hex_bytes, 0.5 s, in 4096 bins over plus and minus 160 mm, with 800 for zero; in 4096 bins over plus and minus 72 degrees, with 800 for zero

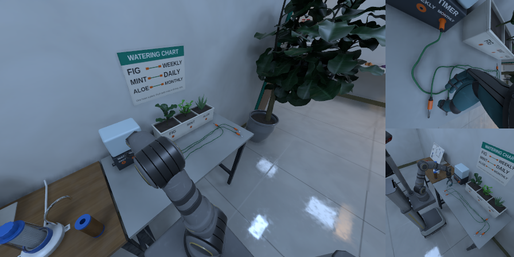R -186 590 393, 24 85 -47, 19 44 88, 28, tips 13 19 104, 18 60 105, 3 59 105. Base. Camera 688, 0 63 77, 100 0 0

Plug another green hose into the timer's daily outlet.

6DE79C9ED6BE96FB89A63800800800800800800800800800800800800
